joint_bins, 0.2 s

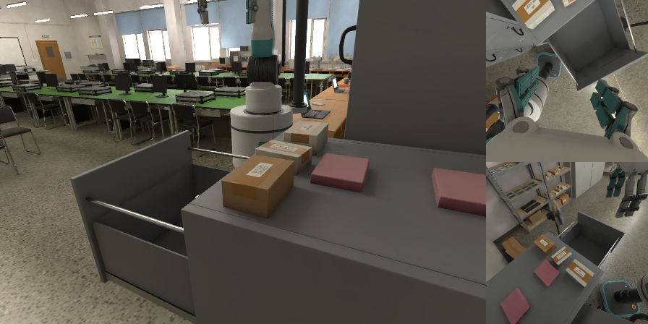R joints 30 4 90 0 91 -28, 468 -258 630, -2 0 -100, -4 -100 0, 103. Torso joints 455. Camera 1213 -449 569, -89 26 -38, 29 96 -3

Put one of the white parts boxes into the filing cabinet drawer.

116 137 141 125 137 160 221 128
